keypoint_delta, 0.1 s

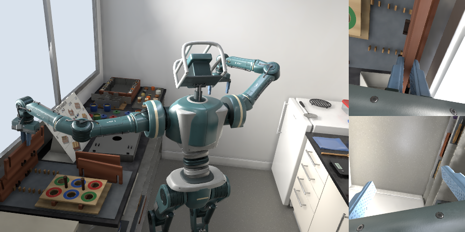R 317 670 1741, 0 100 0, -95 0 -31, 110. L -663 794 1234, -13 99 1, -99 -13 11, 11. Base. Camera 1838, 3 44 90, 100 -6 0

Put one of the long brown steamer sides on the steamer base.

R500500500 L511449508511501500488499500 B500500500
